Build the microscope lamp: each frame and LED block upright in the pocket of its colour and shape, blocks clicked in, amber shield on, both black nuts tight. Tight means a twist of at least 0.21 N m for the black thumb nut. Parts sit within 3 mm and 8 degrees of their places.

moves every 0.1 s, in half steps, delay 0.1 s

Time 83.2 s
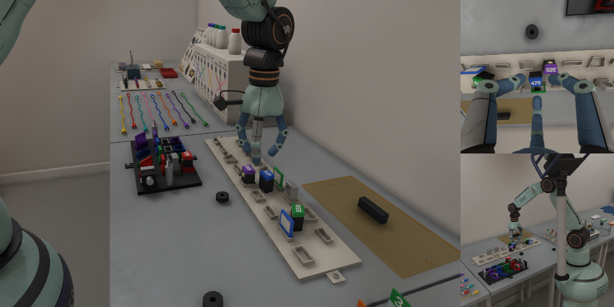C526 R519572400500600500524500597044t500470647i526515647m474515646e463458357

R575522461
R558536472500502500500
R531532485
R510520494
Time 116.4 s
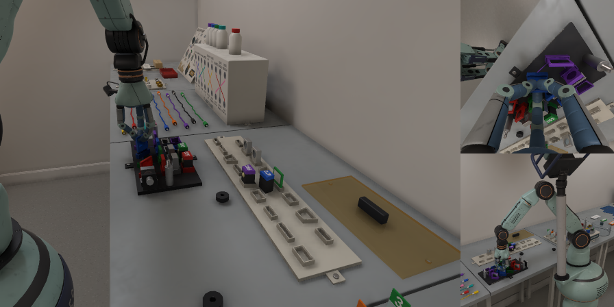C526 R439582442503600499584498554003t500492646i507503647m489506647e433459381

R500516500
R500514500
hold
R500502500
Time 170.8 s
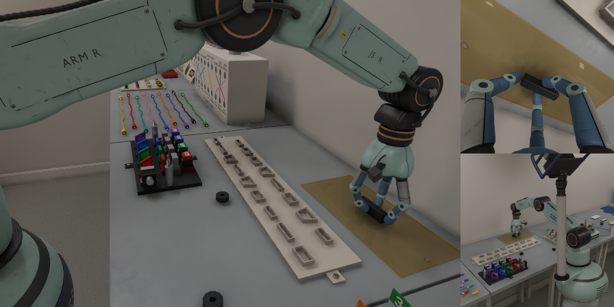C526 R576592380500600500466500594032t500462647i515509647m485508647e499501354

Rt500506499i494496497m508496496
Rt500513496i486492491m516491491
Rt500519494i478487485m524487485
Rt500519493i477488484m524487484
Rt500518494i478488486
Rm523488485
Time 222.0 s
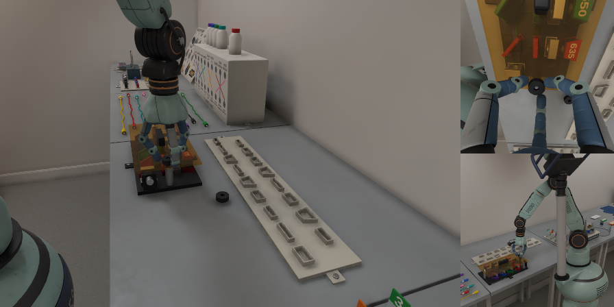C526 R466579405500600500600500496032t500476646i517511645m482520646e442448357

R500500500500388500500t500499500i503501501
R500500500500390500500i504501501m498497500
R500500500500390500500t500499501m498497501
R500500500500404500500t500498501i503501501m497497501
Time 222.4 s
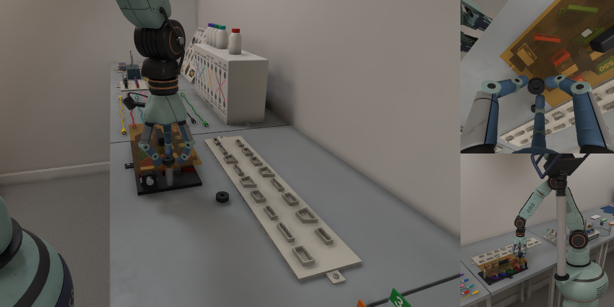C526 R466579405500600500577500564034t500475646i519512645m480518646e442448357

R500500500500444500500m498497500
R500500500500482500500i502501501
Rm499499500
hold
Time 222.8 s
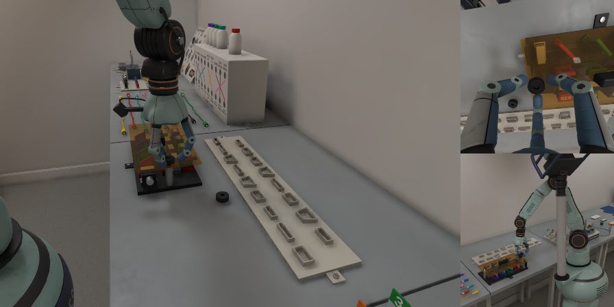C526 R466579405500600500531500595037t500473647i522513646m477514646e442448356

Rt500505500i496498500m503497500
Rm504497500
R500500500500502500500t500505500
Rt500501500i496497500m504498500
R500500500500504500500m504498500
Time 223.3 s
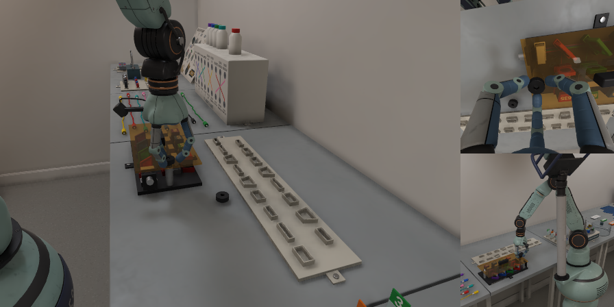C526 R466579405500600500532500595030t500477647i519512646m480511647e442448356

Ri496498500m504498500
R500500500500502500500t500503499i498499499m502499499
R500500500500504500500t500512495i487493493m512493493
R500502500500512500500t500520490i478487486m522487486
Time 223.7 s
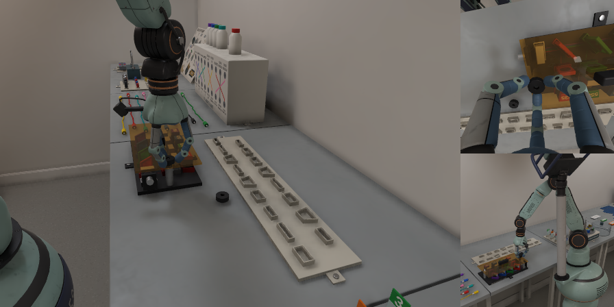C526 R466579405500600500534500594027t500477647i518510647m482510647e442448356

R500500500500530500500t500524488i473485482m526484482
R500500500500546500500
R500500500500558500500t500522489
R500498500500566500500m522481484
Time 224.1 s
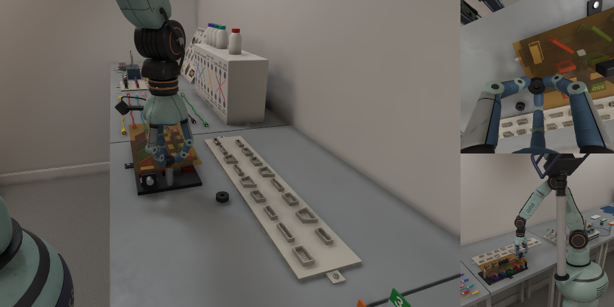C526 R466579405500600500552500585023t500479646i517508646m486512645e442448357

R499498502500574500500i472489483m520478484
R499498502500578500500i471492483m517476484
R499498502500580500500i470496483m515473484
R500498500500572500500i470499484m515471484
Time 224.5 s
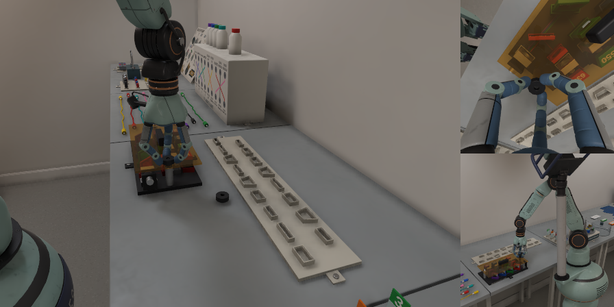C526 R466579405500600500588500547023t500480646i518501645m489516645e442448357

R501498498500540500500i471503486m514468484
Rt501522489i472506487m512466483
R501496494500502500500t501521489i474508488m511464483
Rt501521488i474510488m511463482
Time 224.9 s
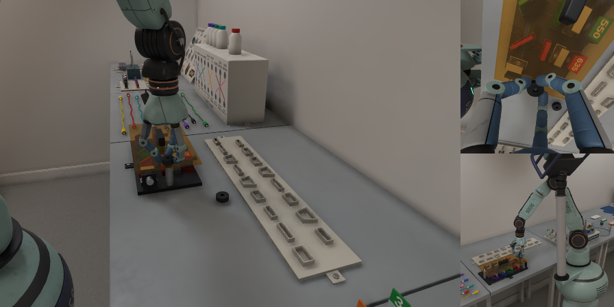C526 R466579406500600500599500516020t500481646i514498643m491518645e442448357

R501500498t501522488i474511488
Rt501522488i474512489
hold
Rt501521489i474512489
Rt501516492i480507492m511471487
R502498492t500506498i494501498m505490497
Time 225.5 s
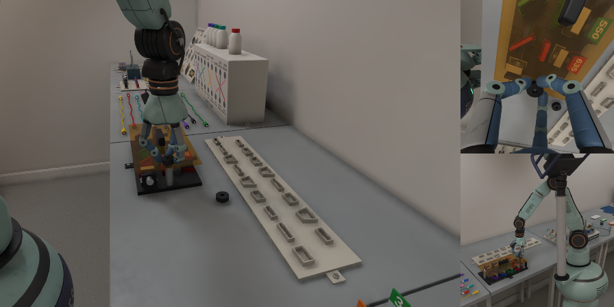C526 R466579406500600500599500516020t500481645i513500643m489518645e442448357

R501498489500498500500t500499500i501500500m500501500
R502498492500488500500t500497500i502502500m497502500
R501498494500474500500t500496499i503504499m494502500
R501498494500440500500t500494500i507509501m491501501
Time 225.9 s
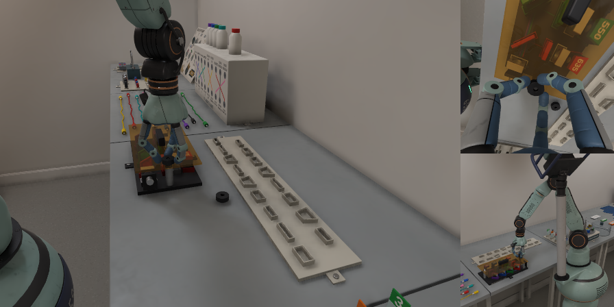C526 R466579405500600500598500522026t500478646i518499644m489520645e442448357

R502500496500406500500t500494501i509510502m490496502
R500500500500392500500t500498501i508511503m492494502
R499500502498388499500i501509502
R500500500498388499500t500501500i498505501m498497500
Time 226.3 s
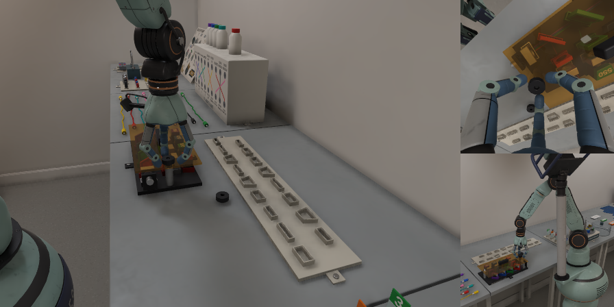C526 R466579405500600500562500579039t500473647i527510646m478516647e442448356

R500500500499388502500
R500500500499388502500m499499500
R500500500500390500500
R500500500500388500500
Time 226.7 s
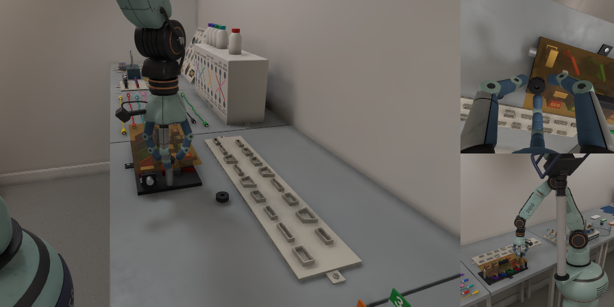C526 R466579405500600500482500598038t500473647i524514647m477514647e442448357

R500500500500396500500
R500500500500434500500
R500500500500476500500
hold
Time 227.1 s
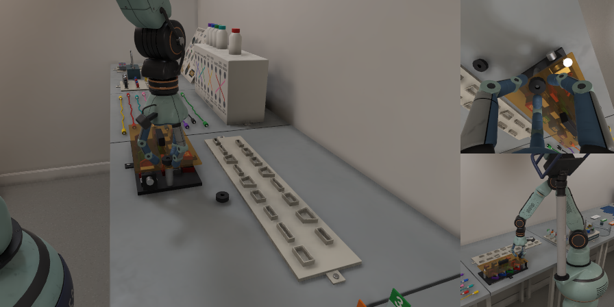C526 R466579405500600500430500571038t500473647i524514647m477514647e442448357

hold
R500500500500502500500t500505500i495498500m505497500
hold
R500500500500504500500t500505500i495497500
Rt500505500i495497500m505497500
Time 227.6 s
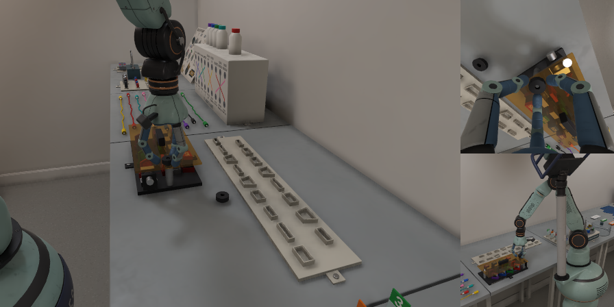C526 R466579405500600500430500571032t500477647i521512647m480512647e442448357

R500500500500502500500t500501500i495497500m505497500
R500500500500502500500i500500499m505497500
R500500500500504500500t500506498i493496497m506496497
R500500500500508500500t500516493i481489489m517490489
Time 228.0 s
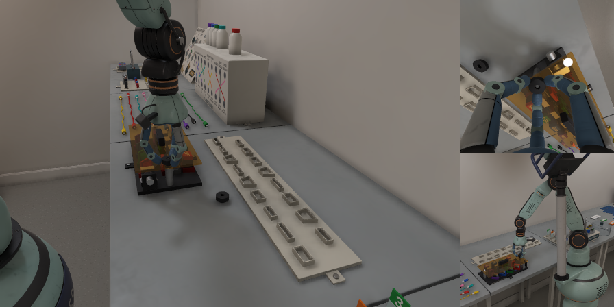C526 R466579405500600500431500573027t500478647i519511648m483510648e442448357

R500500500500526500500t500520490i476486486m521487485
R500500500500544500500t500519491m520487487
R500500500500558500500t500520490i474487484m522485485
R498498499500566500500t500522488i469488481m522482483
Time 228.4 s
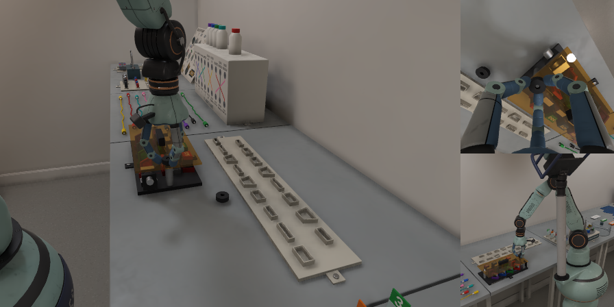C526 R466579405500600500446500584024t500480646i520508647m486511646e442448357

R498498499500572500500t500525487i466488479m523478481
R500498500500574500500i467490480m521475481
R500498500500558500500t500525486i467493480m520473480
R499498502500538500500t500524487i465496480m518471481
